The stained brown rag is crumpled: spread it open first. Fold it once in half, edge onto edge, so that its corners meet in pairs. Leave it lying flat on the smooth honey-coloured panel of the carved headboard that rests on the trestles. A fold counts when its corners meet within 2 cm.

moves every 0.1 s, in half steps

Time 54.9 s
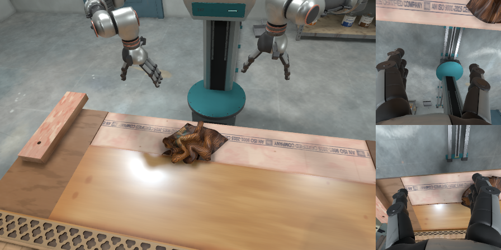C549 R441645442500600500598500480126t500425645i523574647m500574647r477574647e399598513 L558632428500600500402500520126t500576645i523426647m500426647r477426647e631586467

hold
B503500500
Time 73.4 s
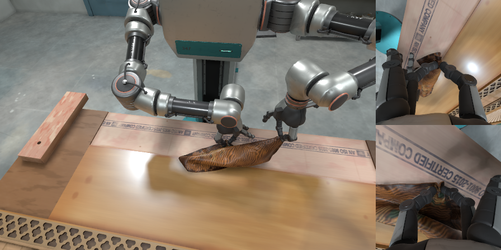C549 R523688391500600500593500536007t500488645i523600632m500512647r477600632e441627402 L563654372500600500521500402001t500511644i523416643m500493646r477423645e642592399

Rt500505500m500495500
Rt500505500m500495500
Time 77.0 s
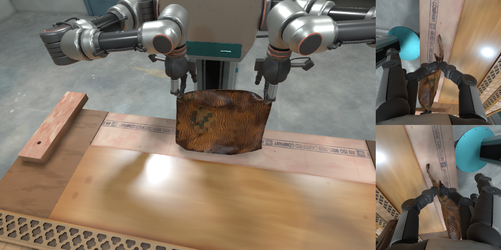C549 R480628402500600500532500595001t500491645i523578645m500509647r477578645e399585412 L548625387500600499485499401001t500511644i523415643m500493646r477423645e630576392

R457450511500478500500e462466532 L485474515502510500500
R472468508502486502500e479486517 L490486509500506500500
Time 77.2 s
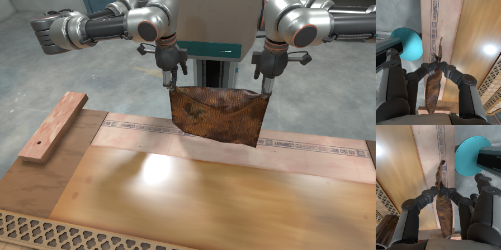C549 R475622404501600499523500597001t500491645i523578645m500509647r477578645e395581416 L546621389500600500481500402001t500511644i523415643m500493646r477423645e629575392

R488486503e492494506 L496494502
R498496500500498500500e498498502
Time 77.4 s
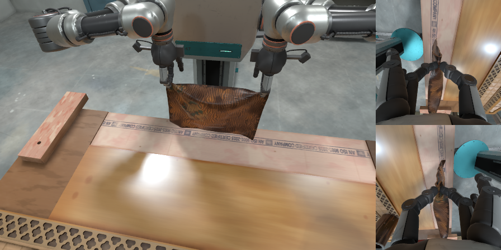C549 R474621404500600500521500598001t500491645i523578645m500509647r477578645e394580417 L546621389500600500480500402001t500511644i523415643m500493646r477423645e628574391

Re500500500
hold
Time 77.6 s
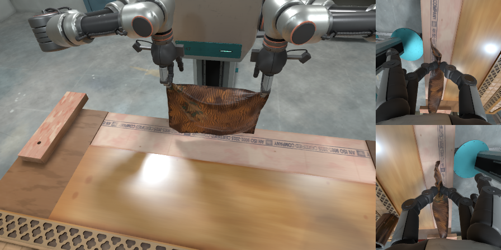C549 R474620404500600500520500598001t500491645i523578645m500509647r477578645e393580417 L546621389500600500480500402001t500511644i523415643m500493646r477423645e628574391

R500500500500500502500
hold
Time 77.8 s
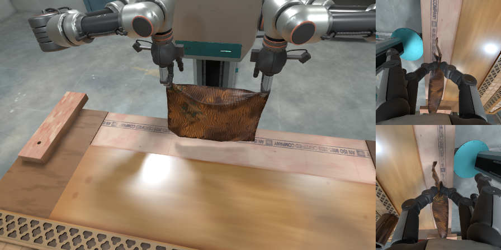C549 R474620404500600500520500598001t500491645i523578645m500509647r477578645e394580417 L546621389500600500480500402001t500511644i523415643m500493646r477423645e628574391

R500506496 L500506498
R497520490 L498520492
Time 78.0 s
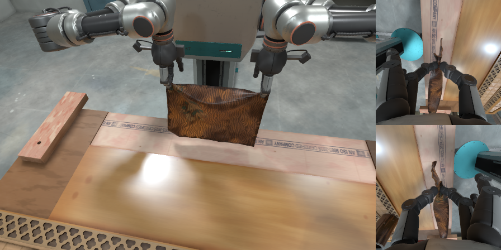C549 R474621404500600500520500598001t500491645i523578645m500509647r477578645e394580417 L546621389500600500480500402001t500511644i523415643m500493646r477423645e628574391

R495540480 L495538480
R492560464 L494558462
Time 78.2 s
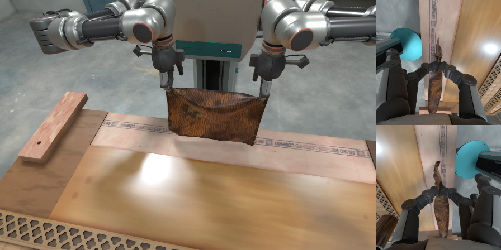C549 R473625402500600500520500598001t500491645i523578645m500509647r477578645e393583417 L545625387500600500480500402001t500511644i523415643m500493646r477423645e628576390

R489572449 L491572448
R488574435 L488576437e487530483
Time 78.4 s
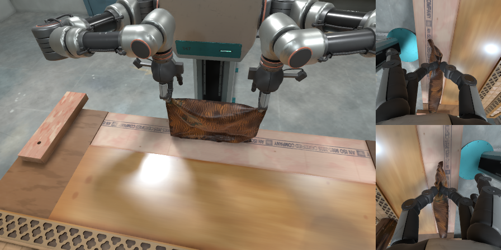C549 R472633397500600500520500598001t500491645i523578645m500509647r477578645e393588416 L544633381500600500480500402001t500511644i523415643m500493646r477423645e627580388

R486574431 L486574431e481530481
R486574429 L486574429e477532479
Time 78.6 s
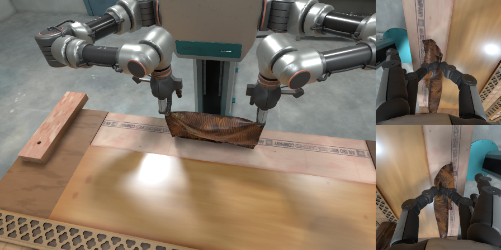C549 R470641389500600501520499598001t500491645i523578645m500509647r477578645e393592416 L543641374500600500480501402001t500511644i523415643m500493646r477423645e625583386

R486574427 L486574427e477534479
R486572427 L486572427e473530480
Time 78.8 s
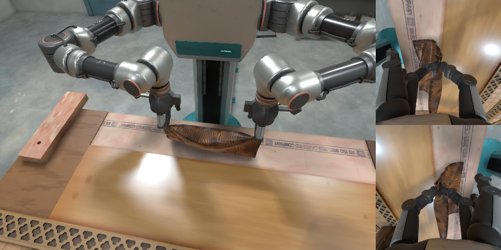C549 R469649381500600501520499598001t500491645i523578645m500509647r477578645e394597415 L541649366500600501480501402001t500511644i523415643m500493646r477423645e622587384

R486572427 L486572427
R486572427 L484572427
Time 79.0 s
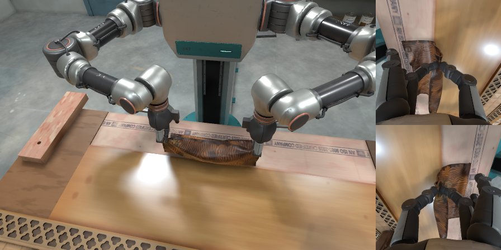C549 R467657373499600501520499598001t500491645i523578645m500509647r477578645e395601414 L539657358500600501480501402001t500511644i523415643m500493646r477423645e618591382

R486574427 L486574427
R486574427 L486572427
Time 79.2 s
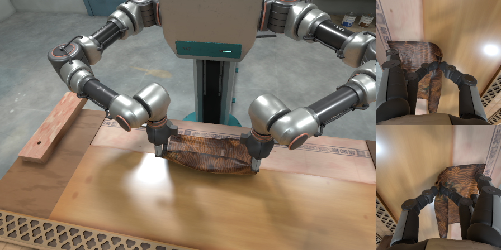C549 R465665365500600501520499598001t500491645i523578645m500509647r477578645e398605412 L538665350501600501480501402001t500511644i523415643m500493646r477423645e614595379

R486570427 L484570427
R486566429 L484568429
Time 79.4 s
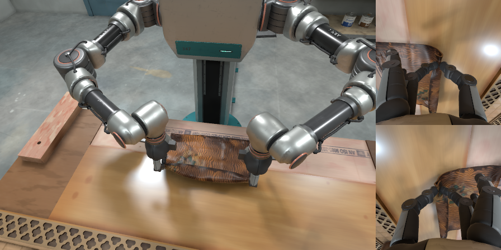C549 R464673357500600501520499598001t500491645i523578645m500509647r477578645e401609410 L536673342500600501480501402001t500511644i523415643m500493646r477423645e609599377

R486558431 L486558433
R488544437 L488542439
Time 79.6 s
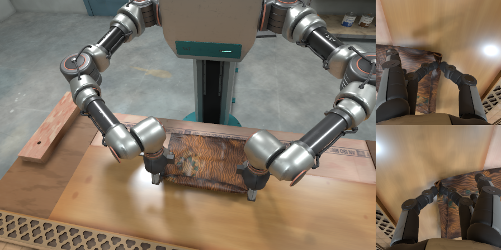C549 R462680350500600501520499598001t500491645i523578645m500509647r477578645e405612409 L534680335500600501480501402001t500511644i523415643m500493646r477423645e604604375

R491528450t500515493i500502499m500477488r500502499 L489528449t500487494i500495497m500519490r500498499
R494514468t500504496i500511494m500490494r500511494 L492514466t500496497i500489492m500507495r500489495
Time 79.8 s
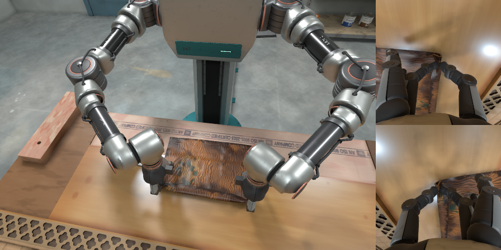C549 R461683344500600501520499598001t500491645i523578645m500509647r477578645e409614407 L533683329500600501480501402001t500511644i523415642m500493646r477423645e600606374

R497504482t500491499i500519489m500506498r500519489 L495504482t500508500i500484488m500491500r500483490
R500500492t500485500i500523485m500513500r500523485 Lt500513500i500487490m500485501r500481489
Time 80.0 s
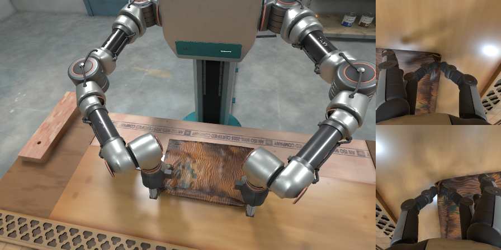C549 R460684342500600501520500598003t500489644i523586641m500510646r477586641e410615407 L533684327500600500480500402003t500512644i523409638m500492645r477414641e598607374

Rt500484500m500515500 Lt500515501i500490492m500483502r500485490
Rm500512501 L500500500t500510501i500493494m500489502r500490492
